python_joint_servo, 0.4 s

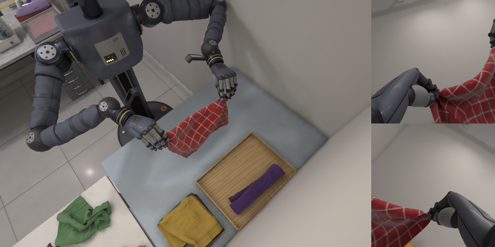R joints 68 37 -64 116 11 -56 62, 619 -33 1170, 67 29 -69, 63 28 73, 0, tips 13 51 123, 23 52 126, 1 51 127, -13 47 122, -27 49 109. L joints 41 74 -44 126 9 -31 80, 577 247 1137, 68 -31 -66, -68 6 -73, 0, tips 15 -43 124, 23 -53 126, 4 -49 125, -13 -46 122, -28 -49 109. Torso joints 727. Base. Camera 936 -92 1835, -44 20 -88, 54 84 -8
right.servo_j([1.187, 0.642, -1.112, 2.030, 0.200, -0.970, 1.079])
right.gripper.move(0.000)
right.move_thumb(0.013, 0.051, 0.123)
right.move_index(0.023, 0.052, 0.126)
right.move_middle(0.001, 0.051, 0.127)
right.move_ring(-0.013, 0.047, 0.122)
right.move_little(-0.027, 0.049, 0.109)
left.servo_j([0.720, 1.292, -0.765, 2.198, 0.155, -0.549, 1.396])
left.gripper.move(0.000)
left.move_thumb(0.015, -0.043, 0.124)
left.move_index(0.023, -0.053, 0.126)
left.move_middle(0.004, -0.049, 0.125)
left.move_ring(-0.013, -0.046, 0.122)
left.move_little(-0.028, -0.049, 0.109)
torso.move(0.727)
base.move(0.000, 0.000, 0.000)

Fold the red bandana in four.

right.servo_j([1.186, 0.640, -1.113, 2.029, 0.198, -0.969, 1.079])
right.move_thumb(0.020, 0.083, 0.104)
right.move_index(0.018, 0.028, 0.114)
right.move_middle(0.005, 0.038, 0.120)
left.servo_j([0.659, 1.275, -0.695, 2.197, 0.180, -0.550, 1.352])
left.move_thumb(0.020, -0.078, 0.104)
left.move_index(0.018, -0.029, 0.115)
left.move_middle(0.005, -0.038, 0.119)
left.move_ring(-0.013, -0.047, 0.122)
torso.move(0.728)
